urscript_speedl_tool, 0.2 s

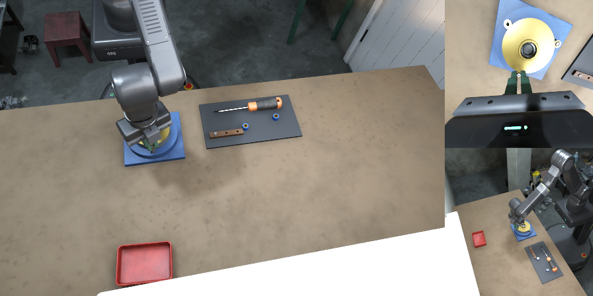R -141 679 370, 0 100 0, 82 0 57, 7. Base. Camera 750, 5 88 47, 100 -6 0

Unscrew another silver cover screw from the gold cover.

speedl(in_tool([0.001, 0.003, 0.000, 0.00, 0.01, -0.64]), a=5)
rq_move(254)
set_base([0.000, 0.000, 0.00])
